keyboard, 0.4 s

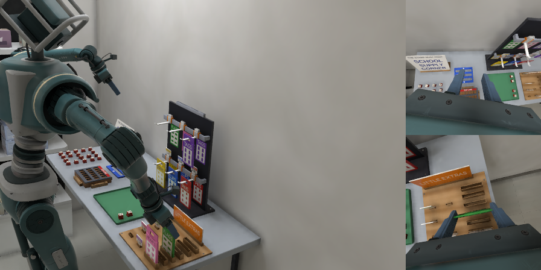R -60 756 1153, 41 87 29, 58 0 -82, 74. L -370 451 1793, 54 82 19, 34 0 -94, 40. Base. Camera 866, 2 34 94, 100 -7 0

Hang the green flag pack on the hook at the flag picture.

R> r32 w2 x4
